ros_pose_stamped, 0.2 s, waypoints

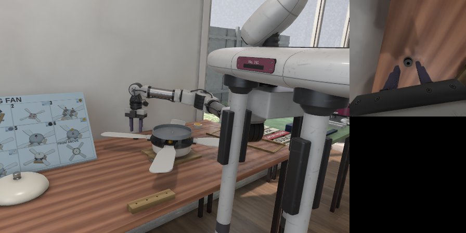R 809 279 51, -1 0 -100, -66 -75 1, 42. Base. Camera -510 637 490, 88 -39 -25, -40 -92 4
pose: {position: {x: 0.8088, y: 0.2788, z: 0.0514}, orientation: {x: 0.936, y: -0.352, z: -0.005, w: 0.002}}
gripper: {position: 0.0418}
base: {forward: 0.0000, left: 0.0000, turn_left: 0.000}

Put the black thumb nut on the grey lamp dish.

pose: {position: {x: 0.8083, y: 0.2789, z: 0.0466}, orientation: {x: 0.936, y: -0.352, z: -0.005, w: 0.001}}
